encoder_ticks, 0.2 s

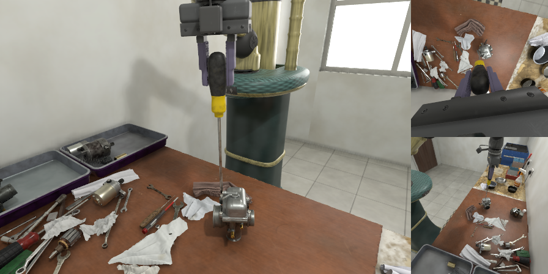R joints 9 53 69 79 -48 80 -144, 561 243 353, -2 2 -100, -39 92 3, 33. Torso joints 724. Camera 923 501 437, -71 -57 -41, -62 79 -3
2150,2654,2832,2949,1503,2953,414,33,724

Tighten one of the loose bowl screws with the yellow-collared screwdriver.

2151,2652,2832,2951,1503,2952,417,24,724
